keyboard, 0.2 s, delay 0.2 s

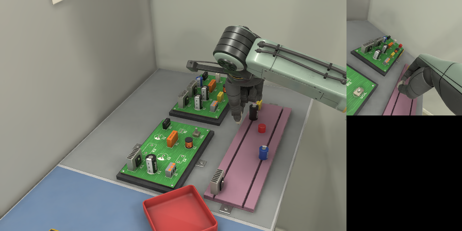R 132 532 788, 0 100 0, 41 0 91, 1, tips 20 41 148, 22 71 150, 8 52 79, -14 50 71. Base. Camera 603, -4 56 83, 100 7 0

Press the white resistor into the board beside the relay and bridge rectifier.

> a48 e1 x1 middle 0 2 -1 ring 0 1 -1
